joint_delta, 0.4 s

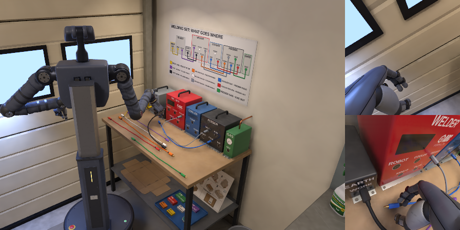R joints 6 14 23 90 -15 -93 95, 420 -511 899, 25 11 -96, -44 -87 -21, 23, tips 15 28 124, 23 66 125, 6 66 125, -10 40 66, -22 39 60. L joints -5 53 -61 143 -24 -92 104, 290 201 986, 16 -11 -98, -86 -50 -9, 23, tips 15 -27 125, 24 -66 126, 7 -66 125, -10 -40 66, -22 -40 59. Torso joints 884. Base. Camera -1672 -212 1938, 88 -18 -44, -18 -98 3

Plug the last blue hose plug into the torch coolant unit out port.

R404537474568535583418501t500500500i500500500m500500500r500500499l500499500 L500500500501500499499501t500500500i500500500r500500500l500500500
